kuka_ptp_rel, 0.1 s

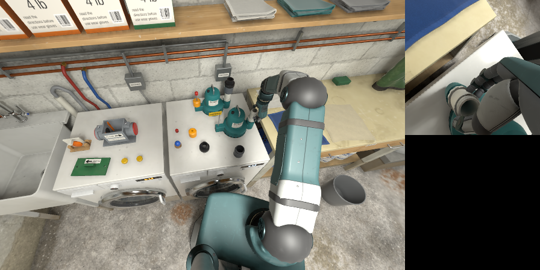R joints -4 55 77 48 151, 685 47 146, 50 33 -80, -67 -44 -60, 44, tips 16 17 124, 21 75 125, 4 77 125. Torso joints 792. Base. Head 15 58. Camera 7 190 879, 51 14 -85, 26 -97 0

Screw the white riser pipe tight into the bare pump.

PTP_REL {A1 -0.28, A2 0.02, A3 -0.02, A4 0.06, A5 4.83}
GRIP(29.8)
SET_thumb({thumb_x -0.2, thumb_y -6.6, thumb_z 1.0})
SET_index({index_x 0.1, index_y 4.0, index_z 0.5})
SET_middle({middle_x 0.0, middle_y 3.3, middle_z 0.5})
